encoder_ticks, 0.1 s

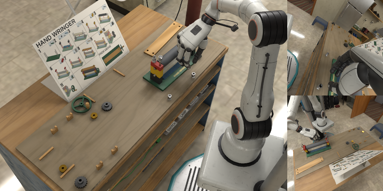R joints 62 11 108 4 97 -157, 348 -307 112, 1 2 -100, 60 80 2, 24, tips 21 44 176, 34 89 178, 9 89 178, -14 57 94, -30 55 85. Torso joints 410. Camera 212 754 1172, 20 -59 -78, -94 -33 1
2759,2178,3279,2096,3157,260,24,21,44,176,34,89,178,9,89,178,-14,57,94,-30,55,85,410

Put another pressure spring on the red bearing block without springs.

2773,2181,3295,2105,3125,259,24,21,44,176,34,89,178,9,89,178,-14,57,94,-31,56,84,410
